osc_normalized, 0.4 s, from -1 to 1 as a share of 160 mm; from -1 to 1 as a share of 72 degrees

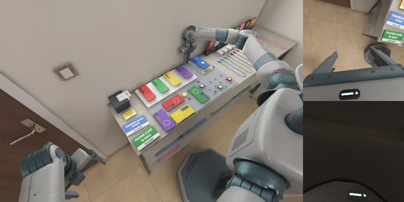R 632 -530 58, 0 0 -100, -34 -94 0, 15. L 541 480 253, 0 0 -100, 0 -100 0, 128. Base. Camera 270 375 866, 38 -43 -82, -81 -59 -6

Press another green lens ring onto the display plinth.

[0.153, 0.528, 0.087, 0.000, 0.000, 0.000, 0.90, 0.001, 0.002, -0.002, 0.000, 0.000, 0.000, -1.00, 0.000, 0.000, 0.000]
